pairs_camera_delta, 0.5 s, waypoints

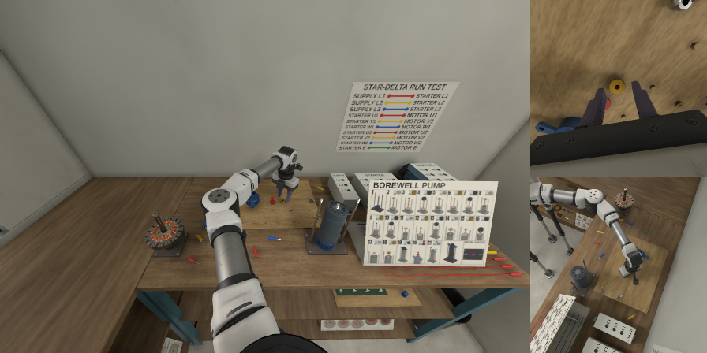R 89 95 840, 0 80 60, 77 38 -51, 41. Base. Camera 623, 0 -80 -59

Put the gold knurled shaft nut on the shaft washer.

position x=-2 y=+19 z=+14 rotation rx=+0.3 ry=-0.4 rz=+0.4 | base forward=+0 left=+0 turn_left=+0.0
